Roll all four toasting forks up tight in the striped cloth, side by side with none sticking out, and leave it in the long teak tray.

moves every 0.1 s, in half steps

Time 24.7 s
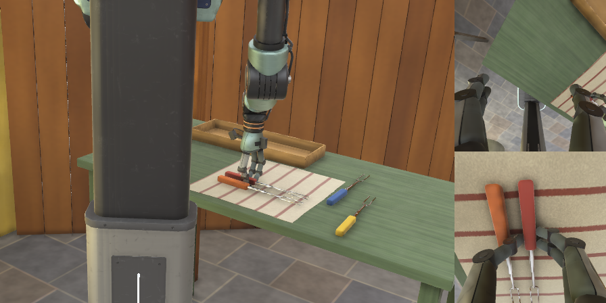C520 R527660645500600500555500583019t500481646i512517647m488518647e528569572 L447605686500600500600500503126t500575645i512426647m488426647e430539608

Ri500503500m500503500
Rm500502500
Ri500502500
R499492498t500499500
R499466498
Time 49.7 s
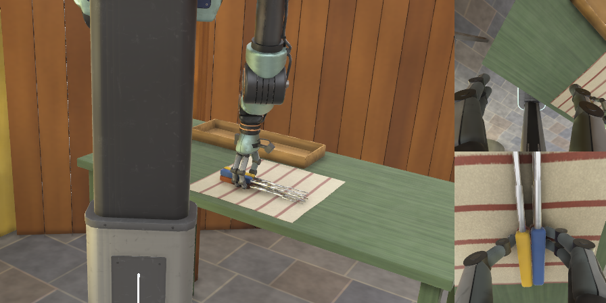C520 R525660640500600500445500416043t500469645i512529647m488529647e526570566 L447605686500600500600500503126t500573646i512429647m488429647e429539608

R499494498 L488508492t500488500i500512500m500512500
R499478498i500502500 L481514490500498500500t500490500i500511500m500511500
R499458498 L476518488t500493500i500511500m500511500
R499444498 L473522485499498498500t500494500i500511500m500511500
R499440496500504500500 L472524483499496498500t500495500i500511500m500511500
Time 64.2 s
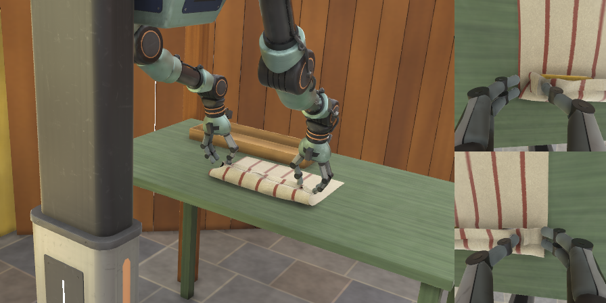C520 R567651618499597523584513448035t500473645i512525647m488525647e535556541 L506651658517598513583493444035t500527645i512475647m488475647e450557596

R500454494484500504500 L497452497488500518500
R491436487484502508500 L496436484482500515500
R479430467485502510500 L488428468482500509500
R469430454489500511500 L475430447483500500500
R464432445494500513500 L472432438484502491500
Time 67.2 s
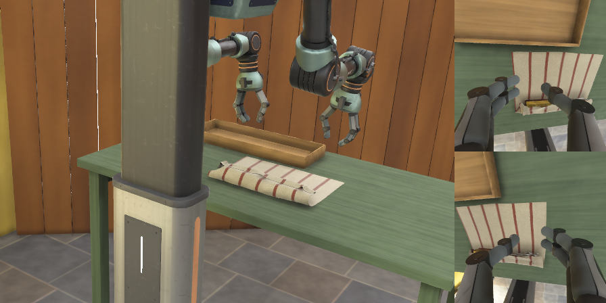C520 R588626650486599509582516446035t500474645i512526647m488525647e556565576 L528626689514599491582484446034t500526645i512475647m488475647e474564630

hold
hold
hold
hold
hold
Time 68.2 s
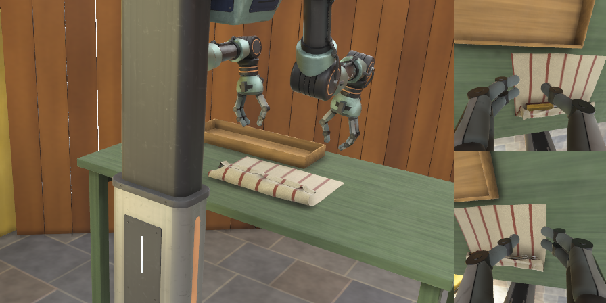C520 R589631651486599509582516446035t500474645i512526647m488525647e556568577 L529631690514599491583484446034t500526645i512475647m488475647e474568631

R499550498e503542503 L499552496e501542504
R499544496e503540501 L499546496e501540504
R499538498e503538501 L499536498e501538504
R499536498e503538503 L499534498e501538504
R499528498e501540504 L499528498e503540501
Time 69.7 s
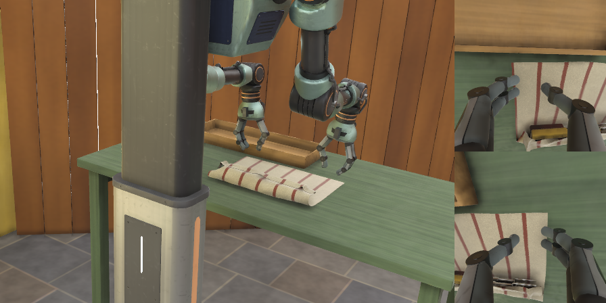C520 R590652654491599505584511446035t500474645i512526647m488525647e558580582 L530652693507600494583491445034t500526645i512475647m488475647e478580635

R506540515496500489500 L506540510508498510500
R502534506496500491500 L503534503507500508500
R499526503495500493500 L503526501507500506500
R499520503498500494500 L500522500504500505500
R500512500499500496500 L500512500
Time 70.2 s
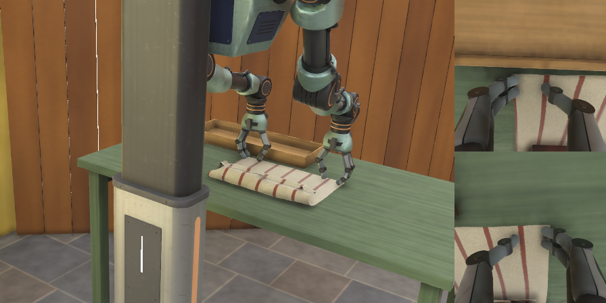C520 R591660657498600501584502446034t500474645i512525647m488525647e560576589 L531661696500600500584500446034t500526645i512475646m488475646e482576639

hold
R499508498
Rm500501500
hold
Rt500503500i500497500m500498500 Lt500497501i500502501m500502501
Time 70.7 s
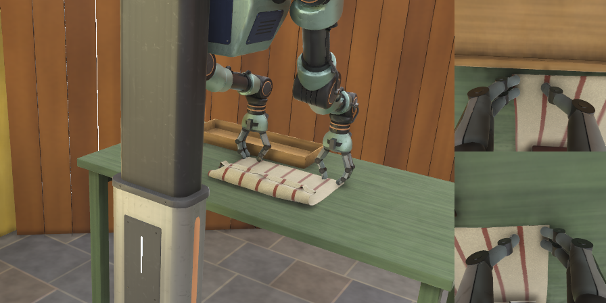C520 R592661657499600501584501446034t500474645i512524646m488524646e560575589 L531661696499600501584501446033t500526645i512476646m488476646e483576639

R496506500501500504500t500505500i500496500m500496500 L501508497t500496500i500504500m500504500
R494506500 L502508495497500497500t500495500
R492506501501500504500t500505500i500496500m500496500 L503508492496500495500t500495500i500505500m500505500
R490506502502500506500t500505500i500496501m500497501 L503508492496500495500t500495500
R489506500502500506500m500497501 L503508490496500495500t500495500i500504501m500504501
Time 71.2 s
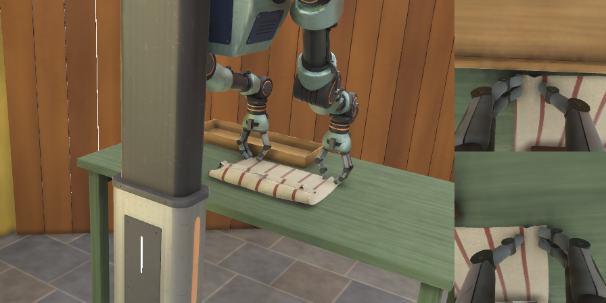C520 R591661658498600502584503446022t500480645i512520646m488520646e560575590 L532661696501600500584499446022t500520646i512481646m488480646e483576639

R491506499502500506500t500504500i500497501m500497501 L503508490496500495500t500495500i500503501m500503501
R491506499502500506500t500504500i500496500m500496500 L505508490t500495500i500504501m500503501
R491508499502500506500t500504500i500496500m500496500 L505508490496500495500t500495500i500504501m500504501
R491508499502500506500t500504500i500496500m500496500 L505508490494500496500t500495500i500504501
R489506500502500506500t500504500i500497501m500497501 L503508490494500496500t500495500i500504501m500504501
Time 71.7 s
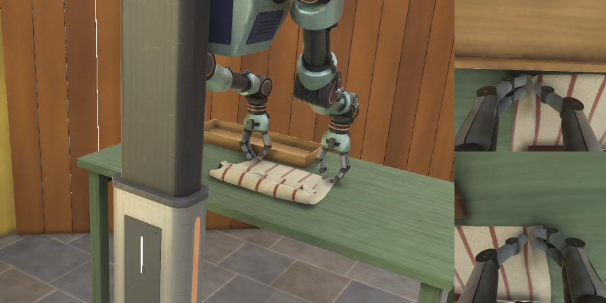C520 R589661659495600503584506446012t500486645i512514646m488515646e560575589 L534661695504600498584496446010t500513646i512486646m488485646e483576639

R491506499t500504500i500497501m500497501 L503508492t500495500i500504501m500504501
R491506499501500504500t500504500i500497501m500498501 L502508493497500497500t500495500i500504501m500504501
Rt500504500i500497501m500497501 L501508491t500495500i500504501m500504501
Rt500505500i500497501m500497501 Lt500494499i500505500m500504500
Rt500505500i500497501m500497501 Lt500498499i500501500m500505500
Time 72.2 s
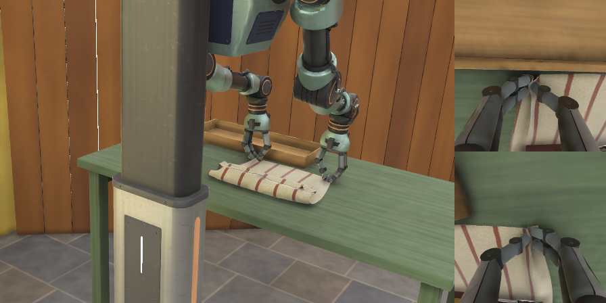C520 R588661660493600505584508446001t500491646i512509646m488509646e560575589 L535660694506600497584493446000t500509647i512492647m488491647e482576639

Rt500506500i500496501m500496501 Lm500506500
Rt500502499i500501500m500495500
Ri500501500m500495500 Lt500494498i500503499m500502499
Rm500494499 Lt500485493i500509496m500508496
R496506495501500502500t500507497i500496499m500497499 L498508494t500477488i500515493m500514492
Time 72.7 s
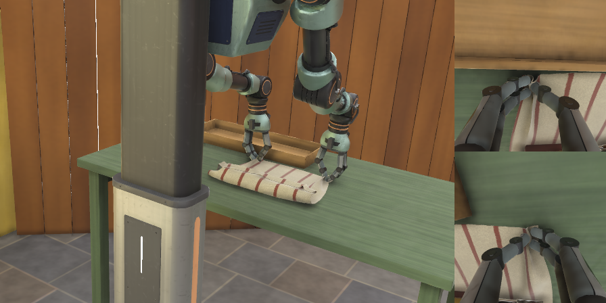C520 R588660660493600505584509446000t500491647i512509647m488505647e560575589 L535661694506600497584493446000t500509646i512492646m488494647e482576639

R496498495502500506500t500516493i500490496m500491496 L496500495496500495500t500474485i500518491m500517491
R497486493505500509500t500524487i500484493m500485492 L494488496492500490500t500476486
R498474490506500510500t500525486i500483492m500483491 L492474495492500490500
R495466487505500509500t500524486 L489466489494500490500
R492466484504500505500 L487466488495502493500
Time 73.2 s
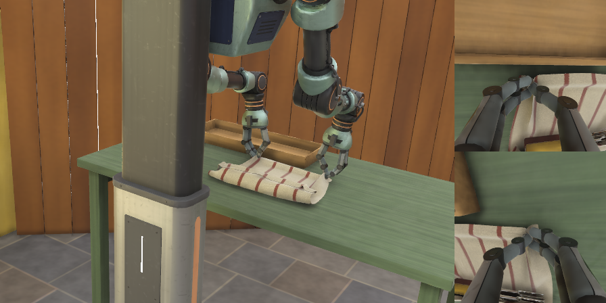C520 R588656658486599509583516446000t500494646i512507646m488504646e559579585 L534657693513599492583484447000t500506645i512494646m488496645e478579637

R492472484503500503500 L487470488497500497500
R496484491 L493482492499500498500
hold
hold
hold
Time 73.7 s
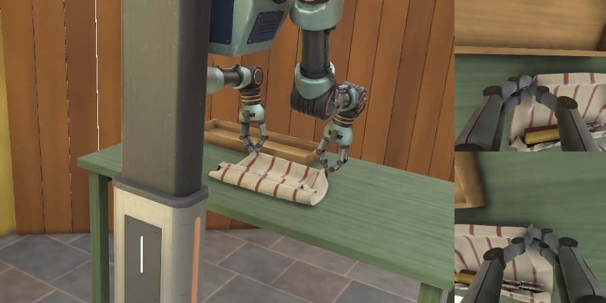C520 R587653657485598510582518446000t500494646i512507646m488504646e558580582 L533653691515598490583482446000t500506645i512494646m488496645e476581634

hold
R487476477504500500500 L484478480500500496500
R477458457511498500500 L469460463503500490500
R468446444515498501500 L460448451503500486500
R466444440516500502500 L459444449505500485500
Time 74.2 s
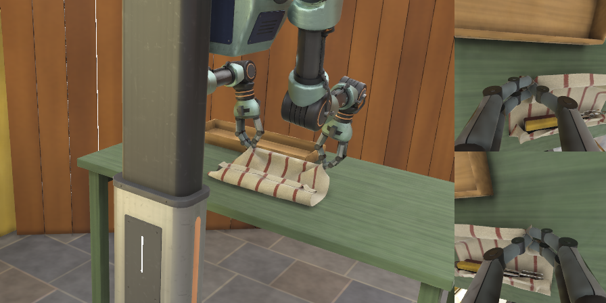C520 R583646650484597517583522448000t500494646i512507646m488504646e551586572 L528646685521597492581478446000t500506645i512494646m488496645e470586625

R467446442514500503500 L460446451503500486500
R467450442511498502500 L461450449501502487500
R465452443511498502500 L463452448502502489500
R463454443510500503500 L462454446503502490500
R462452440510500503500 L461454444502502489500
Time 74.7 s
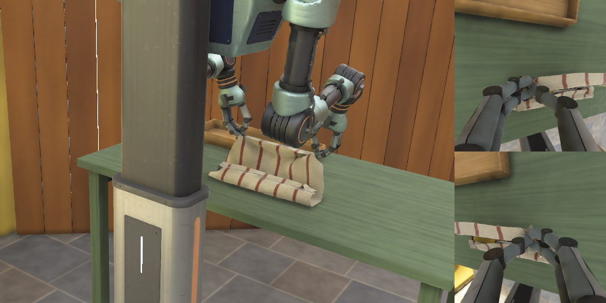C520 R574632635482594528582530452000t500494645i512507646m488504646e539590554 L518632671532594495578470445000t500506645i512494646m488496645e458590607

R462454440509498501500 L461456442502502489500
R461462438511498500500 L460460440502500489500
R458474437511498500500 L460468440503500490500
R457494433513498499500 L457488437505502492500
R455514434514498497500 L456510436507502491500
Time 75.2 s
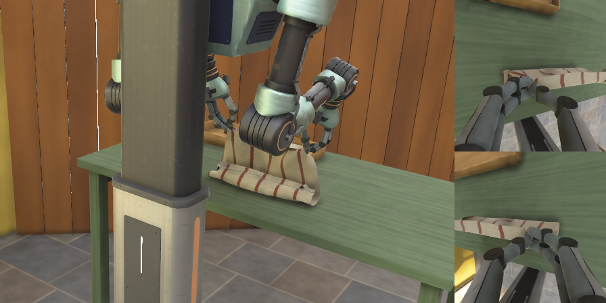C520 R563624618482591537583535456000t500495645i512507646m488504646e526587535 L508624655541591498574465443000t500506645i512494646m488496645e446588589

R457528433513500495500 L456524436509500490500
R458538437512500493500 L457532437512500491500
R463550443512500491500 L461544442512500491500
R469556454512500491500 L469554454512500491500
R476560464511502489500 L475560463512500493500
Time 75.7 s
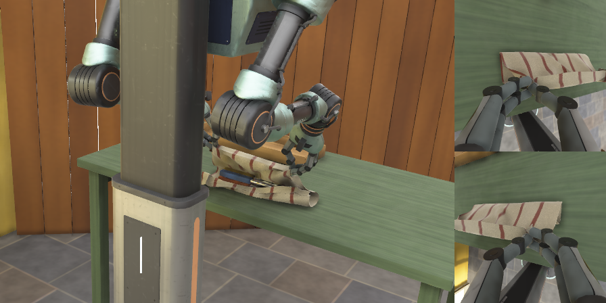C520 R553635603487587548585534461000t500495645i512507646m488504647e513576512 L498634640549587507571465439000t500505645i512494645m488496645e431577567

R484560476511502489500 L480558471514500492500
R490558485511502489500 L486556480514498492500
R494554490512502487500 L491552488513498495500
R495550493515502483500 L495552493516498496500
R499546498517504483500 L499550496519496495500
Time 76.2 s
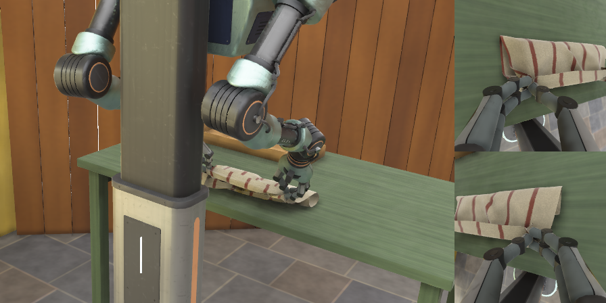C520 R550650599498581558588529463000t500495645i512507646m488504647e509570507 L495649635554582518569469435000t500505645i512494645m488496645e427571561

R500534500516504485500 L499542498517496494500
R500518500511502489500 L501526502513498495500
R503508501 L499514503
R503502501
hold
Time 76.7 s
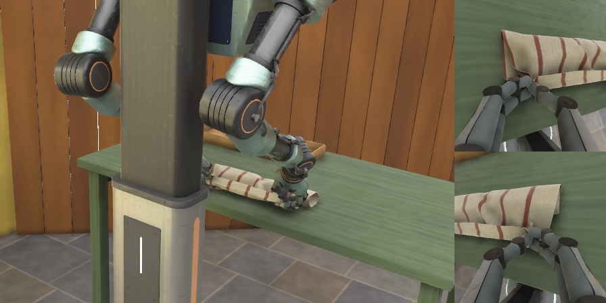C520 R551656599505576565590525464000t500495645i512507646m488504647e508570506 L495656635556578527570473433000t500505645i512494645m488496645e427570560

hold
hold
hold
R504498499t500521488i500485493m500485492 L497498503t500480488i500514493m500514493
R507498495t500504495i500500498m500501497 L494498507t500497496i500499499m500498499
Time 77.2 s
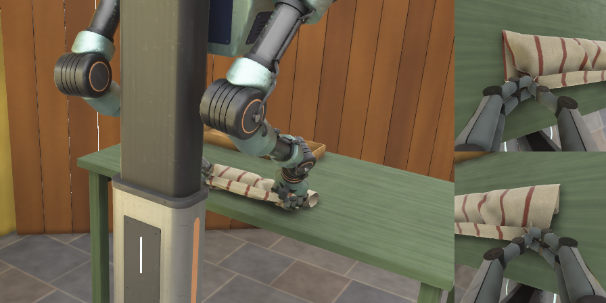C520 R551656599505576565590525464000t500495645i512507646m488504647e509570506 L494656635556578527570473433000t500506645i512494645m488496645e427570560

R509498495t500476501i500524502m500525501 L492498507t500524501i500476502m500474502
R510498494t500463501i500536501m500537501 L491498505t500535502i500464502m500464502
R509498495t500465501i500534501m500534501 L491498505t500537501i500466501m500468501
R509498496t500479499i500520499m500521499 L491498505t500522499m500479499
R507498497i500508499 L494498507t500509499i500491499
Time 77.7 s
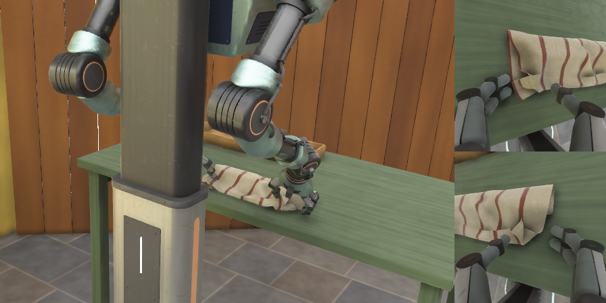C520 R553655597505576565590525464068t500457646i512543647m488541647e511570504 L492656636556578527570473433069t500544646i512458647m488459647e423571562

R507496497498500501500 L494496507
R506482498491500505500 L498480505493500505500
R503462503483500511500 L499462503485500512500
R505448507473498515500 L505448507479502517500
R510442515469494514500 L512442515477506519500
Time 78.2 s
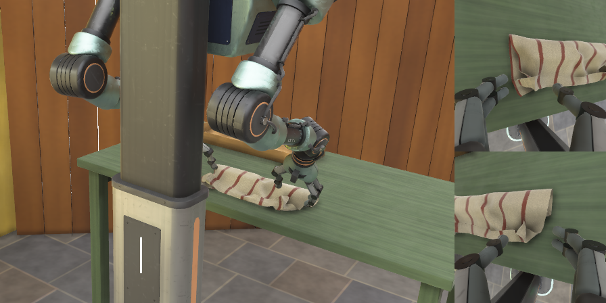C520 R554647597498585553588526461072t500455645i512544647m488544647e512571505 L492647638549586517571472436072t500545645i512456647m488456647e424571563

R520452541473480508500 L531452535486522518500
R530470568483464500500 L549472554497538514500
R538484582493452494500 L563486568505546509500
R540494587499448492500 L566494571508550505500
R540498587501448491500 L565496569510552503500
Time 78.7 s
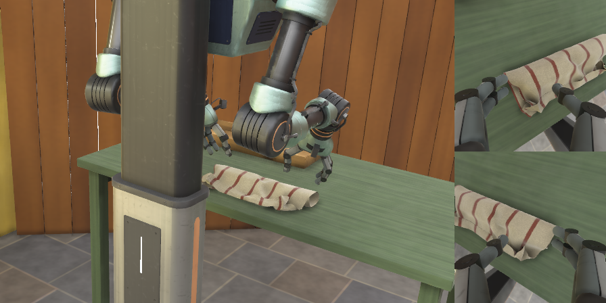C520 R563641616484590540598520494072t500455645i512544647m488544647e524585526 L506642653543590501545479413072t500545645i512456647m488456647e438585582

R538498586502448489500 L565496569511554502500
R537496584502448489500 L565496569512552504500
R538496586502448489500 L565496567512552504500
R540496587502448489500 L565496567510552503500
R537496584500450489500 L565496567510552503500
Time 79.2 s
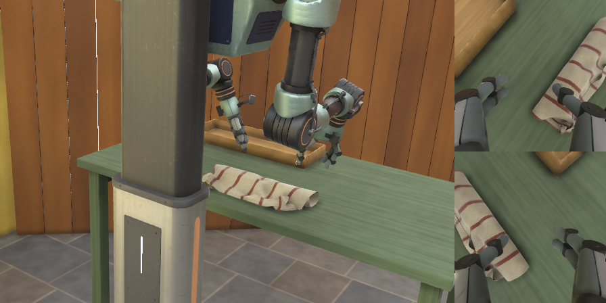C520 R573641640476592531590510542072t500455645i512544647m488544647e541590553 L523641672537592489498489401072t500545645i512456647m488456647e456590609

R538494586502448489500 L565496569512552504500
R537496584502448489500 L565496567512552504500
R537496584502448489500 L565494567511552502500
R534494583503450490500 L562494566511550502500
R528496566502460493500 L548496552510540503500
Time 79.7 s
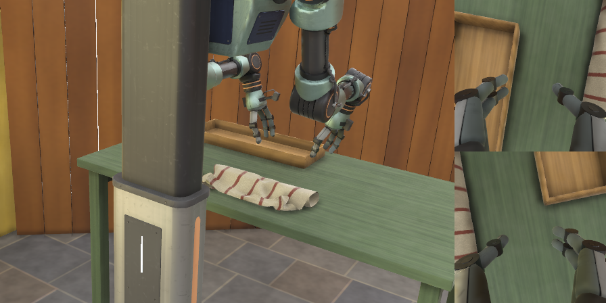C520 R581641661472594521565503576072t500455645i512544647m488544647e557581580 L539641689529594483456497410072t500545645i512456647m488456647e475581634

R519496544502474493500 L533496535507528502500
R507496519502486495500 L516496513504514500500
hold
hold
hold
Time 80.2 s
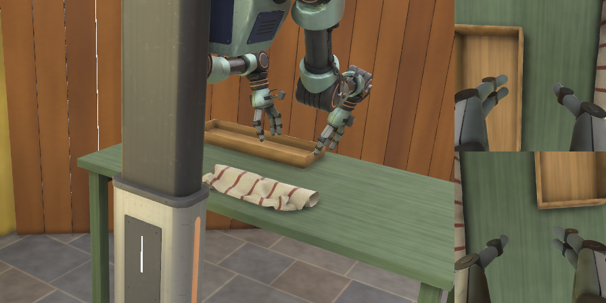C520 R584640667473595518555500584072t500455645i512544647m488544647e561577587 L543640694526595483445500416072t500545645i512456647m488456647e480577641

L500500500
B493498500
B481495500
R497494493500500500500 B467492500
R495492487 B455489500
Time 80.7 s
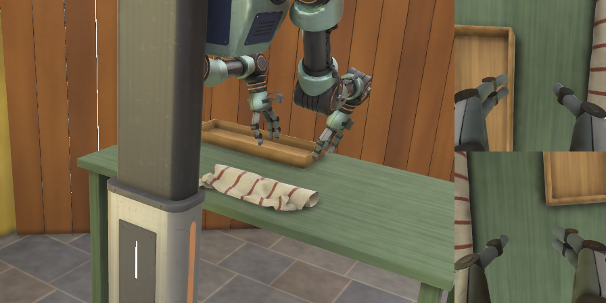C520 R581641659473595517555501584072t500455645i512544647m488544647e559577580 L540641686525595482445499416072t500545645i512456647m488456647e477577633

B447487499
B441485499
B440485500
B442485500
B448487500
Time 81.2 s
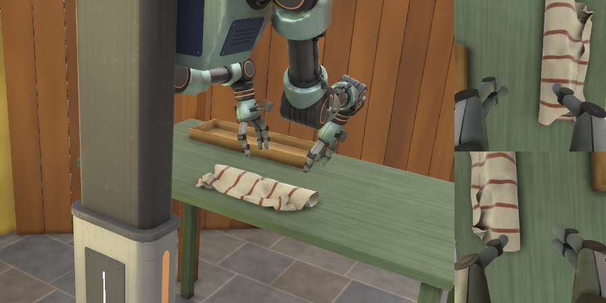C520 R570640627473595518555500584072t500455645i512544647m488544647e549576550 L530640654526595483445500416072t500545645i512456647m488456647e467576604

B455489500
B466491500
R498498501 B479494499
hold
hold
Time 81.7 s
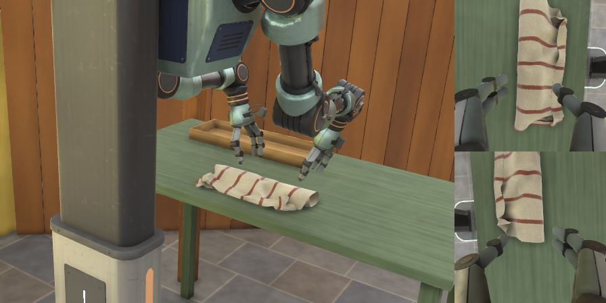C520 R566640614473595518555500583072t500455645i512544647m488544647e544576535 L525640641526595483445500416072t500545645i512456647m488456647e462576589

hold
hold
hold
hold
hold
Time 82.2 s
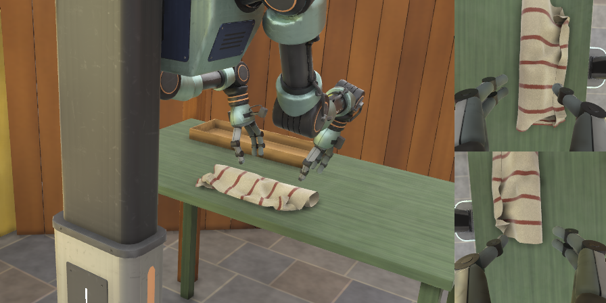C520 R566640614473595518555500583072t500455645i512544647m488544647e543577535 L525640642526595483445500416072t500545645i512456647m488456647e462577589

hold
hold
hold
R496520500499500498500 L494514496503500503500
R492540497 L490530491507500508500
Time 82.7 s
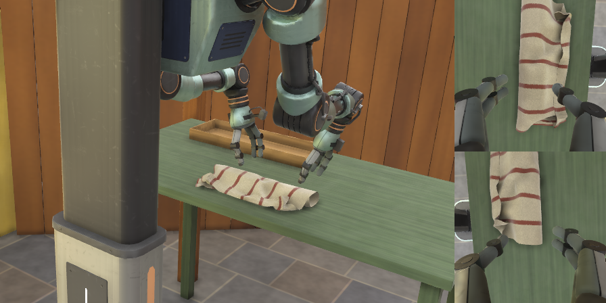C520 R566644615473595517555500584072t500455645i512544647m488544647e544576535 L525643642524596484445500416072t500545645i512456647m488456647e462577588

R492548497499500496500 L491538488506500510500
R497548499498500494500 L493538492505500509500
R498542501498500494500 L496536495505500507500
R497538499496500495500 L497532497505500507500
R497534499496500495500 L499526496505500507500
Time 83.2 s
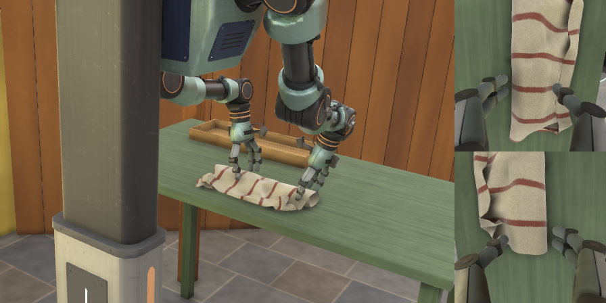C520 R565656615477596514555501584072t500455645i512544647m488544647e545574538 L524653641516598489445499416072t500545645i512456647m488456647e464576588

R497526497499500496500 L499520496
R497512497 L497510497503500501500
R497502497499500498500 L497502499
hold
hold
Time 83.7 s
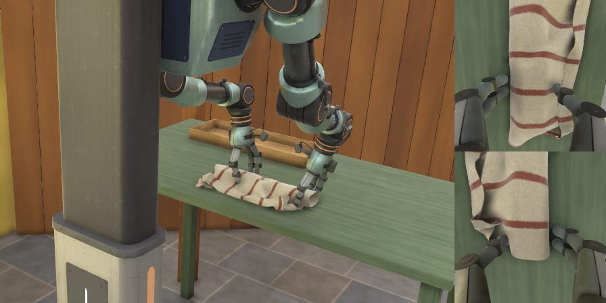C520 R565659615479597514555500584072t500455645i512544647m488544647e545572540 L524656640515598490445500416072t500545645i512456647m488456647e465575588

Rt500504500i500496500m500496500
R499496498t500505500i500495500m500495500
Rt500505500i500495500m500495500
R499498498t500505500i500495500m500495500
Rt500505500i500495500m500495500
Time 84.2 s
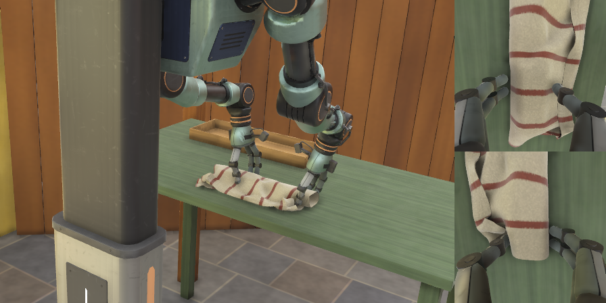C520 R565659615479597514555500584060t500461645i512538647m488538647e546572540 L524656640515598490445500416072t500545645i512456647m488456647e465575588

Rt500505500i500495500m500495500
Rt500505500i500495500m500495500
Rt500505500i500495500m500495500
Rt500505500i500495500m500495500
Rt500505500i500495500m500495500
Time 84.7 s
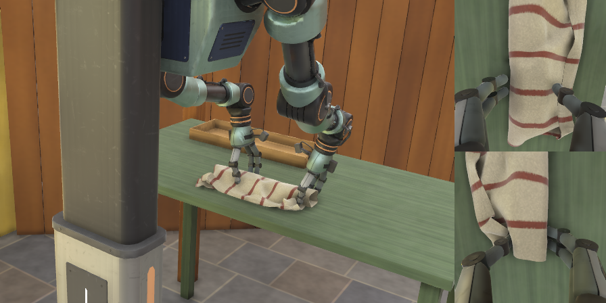C520 R565659615479597514555500584046t500468646i512531647m488531647e546572540 L524656640515598490445500416072t500545645i512456647m488456647e465575588

Rt500505500i500495500m500495500
Rt500505500i500495500m500495500
Rt500505500i500495500m500495500
Rt500506500i500494500m500495500
Rm500494500
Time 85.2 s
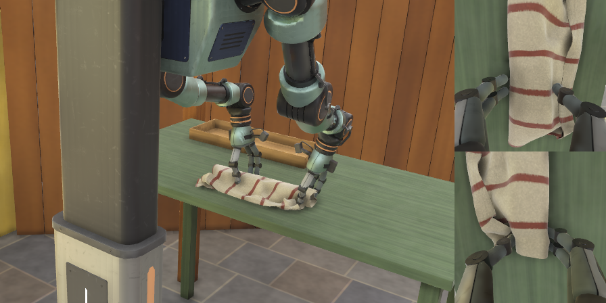C520 R565659615479597514555500584039t500471646i512527647m488527647e546572540 L524656640515598490445500416072t500545645i512456647m488456647e465575588

Rt500501499i500494499
Ri500493499m500494499
Rm500493499
Rt500502499i500494499
Rt500501500i500494500m500494500
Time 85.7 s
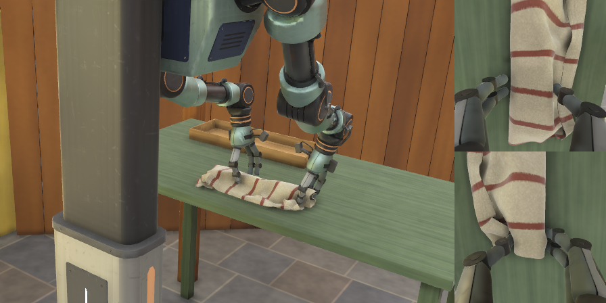C520 R565659615479597514555500584037t500469646i512524647m488522647e546572540 L524656640515598490445500416072t500545646i512456647m488456647e465575588

Ri500494500m500494500
Ri500493500m500494500
Rt500502499i500492499m500493499
Ri500492499m500493499
Rt500502499i500492499m500493499
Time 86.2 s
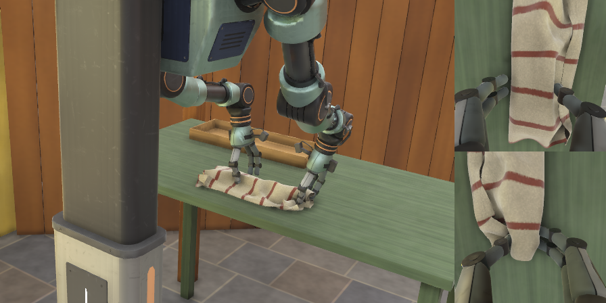C520 R565659615479597514555500583034t500466646i512519648m488515647e546572540 L524656640515598490445500416072t500545646i512456647m488456647e465575588

Rt500501500i500492499m500494500
Rt500501500i500492499m500494500
R497496497t500501500i500497499m500493500
R497480497503500503500m500492499
R497460497505500507500m500492499
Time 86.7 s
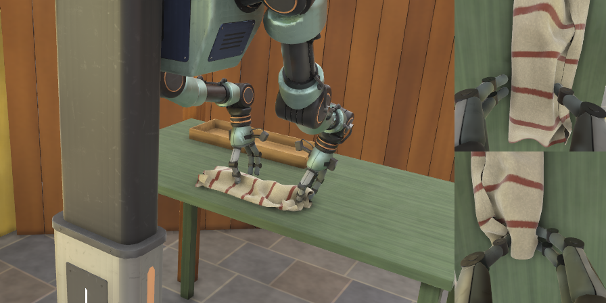C520 R565656615477596515555500583029t500465646i512516647m488508648e545573539 L524656640515598490445500416072t500545646i512456647m488456647e465575588

R497448499505498507500t500501499m500492499
R496446500505498507500t500501499i500498499m500496499
R496452500505500507500t500510498i500492497m500493496
R497460499504500505500t500519495i500485494m500489493
R499476498501500504500t500524492i500482492m500485491
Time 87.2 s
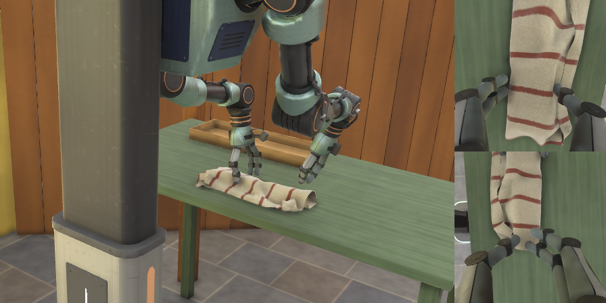C520 R564644615472594518554500584004t500479642i512505643m488496642e543576535 L524656640515598490445500416072t500545646i512456647m488456647e465575588

Rt500501502i500500502m500502503
R500496500t500497505i500505505
Rt500496504i500505505m500510505
Rt500502501i500499502
Rt500505500
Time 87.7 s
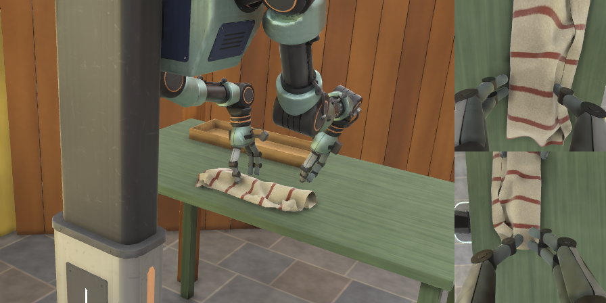C520 R565644616471594518555500584006t500481645i512505647m488502647e544576535 L524656640515598490445500416072t500545646i512456647m488456647e465575588

Rm500502500
Rt500505500
Ri500508500m500509500 Lt500502500i500497500m500497500
R497500499499500498500t500494500i500517500m500517500 L497498499t500510500i500490500m500490500
R497502497498500494500t500484500i500524500m500524500 L497498499501500502500
